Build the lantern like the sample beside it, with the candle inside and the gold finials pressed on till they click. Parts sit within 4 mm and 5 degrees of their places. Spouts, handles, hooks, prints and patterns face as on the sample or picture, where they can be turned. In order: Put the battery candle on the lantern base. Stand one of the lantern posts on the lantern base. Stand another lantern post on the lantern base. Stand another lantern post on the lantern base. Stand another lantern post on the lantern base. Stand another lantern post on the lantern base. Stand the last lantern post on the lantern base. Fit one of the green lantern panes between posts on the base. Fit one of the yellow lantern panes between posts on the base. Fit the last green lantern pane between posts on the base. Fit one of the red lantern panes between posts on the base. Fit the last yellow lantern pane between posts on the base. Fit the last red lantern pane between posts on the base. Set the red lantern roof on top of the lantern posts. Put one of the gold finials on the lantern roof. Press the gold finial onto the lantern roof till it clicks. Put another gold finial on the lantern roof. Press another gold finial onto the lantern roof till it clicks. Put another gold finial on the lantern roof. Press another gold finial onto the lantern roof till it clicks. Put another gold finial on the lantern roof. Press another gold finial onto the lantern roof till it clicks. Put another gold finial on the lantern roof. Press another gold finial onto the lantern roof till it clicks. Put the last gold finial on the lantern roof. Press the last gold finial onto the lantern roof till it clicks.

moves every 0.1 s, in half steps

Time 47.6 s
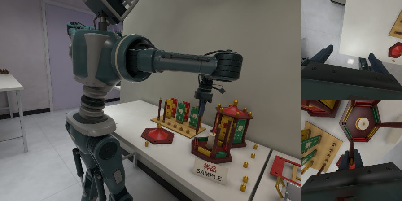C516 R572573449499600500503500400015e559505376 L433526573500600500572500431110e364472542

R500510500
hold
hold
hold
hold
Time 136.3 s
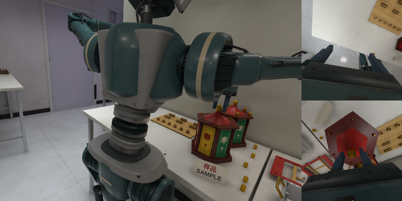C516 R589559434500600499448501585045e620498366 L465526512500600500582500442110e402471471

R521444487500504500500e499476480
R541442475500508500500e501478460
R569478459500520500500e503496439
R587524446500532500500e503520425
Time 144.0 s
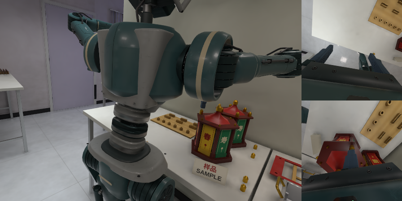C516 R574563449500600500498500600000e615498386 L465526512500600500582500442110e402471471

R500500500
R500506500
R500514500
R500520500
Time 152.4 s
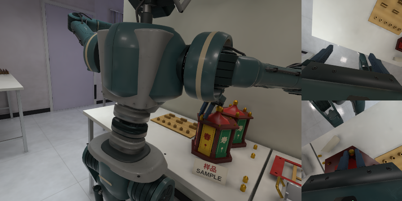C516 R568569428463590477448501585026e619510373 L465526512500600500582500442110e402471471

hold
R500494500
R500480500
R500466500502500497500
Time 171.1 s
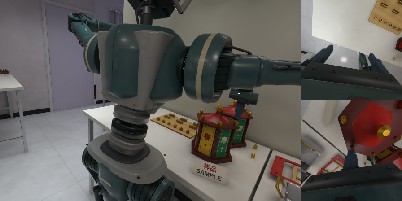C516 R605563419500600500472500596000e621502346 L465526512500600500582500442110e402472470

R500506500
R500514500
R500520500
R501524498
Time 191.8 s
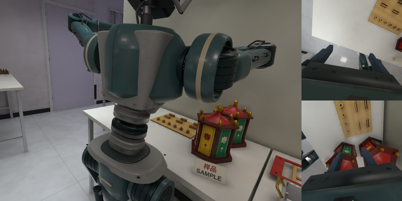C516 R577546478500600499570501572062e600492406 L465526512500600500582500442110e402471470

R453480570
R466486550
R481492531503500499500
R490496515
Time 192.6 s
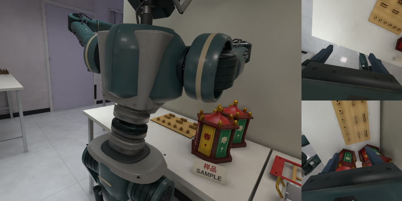C516 R569542490500600500570500572080e588491417 L465526512500600500582500442110e402472470

hold
hold
hold
hold
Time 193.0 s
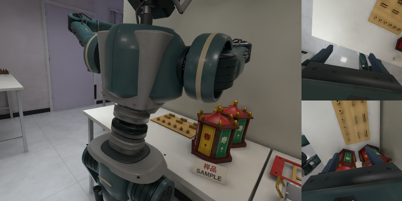C516 R569542490500600500570500572080e588491417 L465526512500600500582500442110e402472470

hold
hold
hold
hold
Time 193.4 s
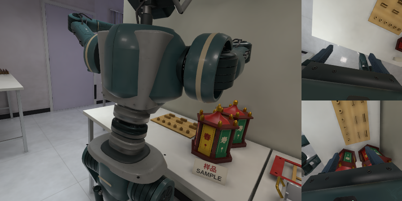C516 R569542490500600500570500572080e588491417 L465526512500600500582500442110e402472470

done
